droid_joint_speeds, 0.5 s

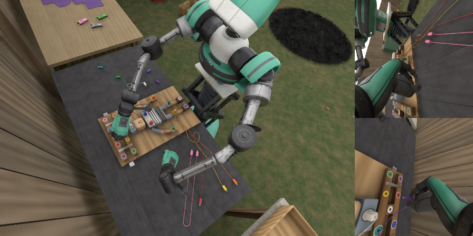R joints 72 11 -70 64 46 -51 -16, 663 35 109, 41 -22 -89, 48 88 0, 2, tips 21 34 125, 22 58 125, 5 44 116, -9 33 67, -20 34 60. L joints 82 40 -92 50 128 -97 -159, 520 256 66, 17 -41 -90, 92 39 0, 9, tips 21 -30 124, 21 -63 125, 5 -44 116, -9 -33 67, -20 -34 60. Torso joints 281. Base. Camera 671 409 928, -34 -33 -88, -83 55 12

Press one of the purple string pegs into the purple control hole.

[-0.04, -0.39, -0.18, -0.54, -0.10, 0.62, -0.54, 1.00, 0.000, 0.000, 0.000, 0.000, 0.000, 0.000, 0.000, 0.000, 0.000, 0.000, 0.000, 0.000, 0.000, 0.000, 0.000, 0.00, 0.00, 0.00, 0.00, 0.00, 0.00, 0.00, 0.90, 0.000, 0.000, 0.000, 0.000, 0.000, 0.000, 0.000, 0.000, 0.000, 0.000, 0.000, 0.000, 0.000, 0.000, 0.000, 0.000, 0.000, 0.000, 0.000]
